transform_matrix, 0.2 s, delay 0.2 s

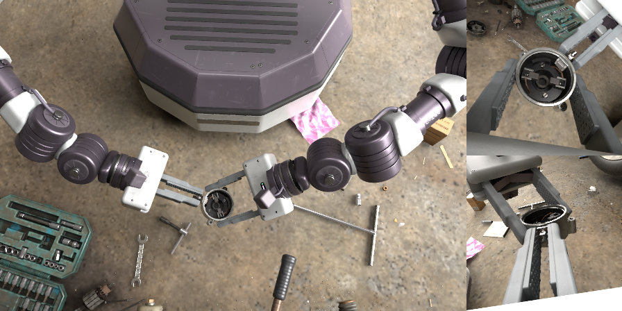R 465 -37 206, 23 94 -26, 97 -23 4, 11. L 473 -13 193, 27 -84 -47, -91 -37 15, 59. Camera 609 26 943, -30 -1 -95, -5 100 0
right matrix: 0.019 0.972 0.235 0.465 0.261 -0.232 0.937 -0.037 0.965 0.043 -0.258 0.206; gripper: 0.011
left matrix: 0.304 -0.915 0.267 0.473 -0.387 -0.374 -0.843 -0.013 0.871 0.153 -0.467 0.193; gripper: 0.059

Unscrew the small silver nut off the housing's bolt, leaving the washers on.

right matrix: 0.020 0.972 0.235 0.464 0.261 -0.232 0.937 -0.037 0.965 0.042 -0.258 0.206; gripper: 0.026
left matrix: 0.306 -0.913 0.270 0.474 -0.385 -0.378 -0.842 -0.013 0.871 0.153 -0.467 0.193; gripper: 0.049
